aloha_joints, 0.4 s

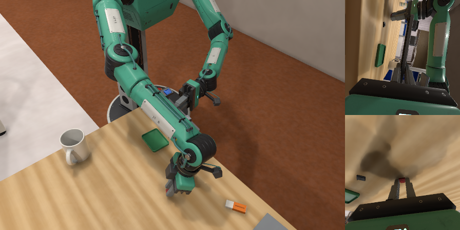R joints 80 38 -96 30 80 -91 -52, 696 -610 816, -27 -26 -93, 71 -70 -1, 17. L joints 53 -11 -74 63 -51 23 8, 538 -392 900, -2 -100 -4, 1 -4 100, 11. Torso joints 590. Camera 969 -936 1573, -44 55 -71, 78 63 0
[0.922, -0.188, -1.294, 1.097, -0.888, 0.406, 0.142, 0.10, 1.404, 0.667, -1.681, 0.530, 1.392, -1.586, -0.905, 0.16, 0.590]

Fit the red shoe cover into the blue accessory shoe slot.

[0.914, -0.189, -1.284, 1.100, -0.887, 0.409, 0.126, 0.00, 1.435, 0.689, -1.674, 0.574, 1.380, -1.621, -0.891, 0.00, 0.590]
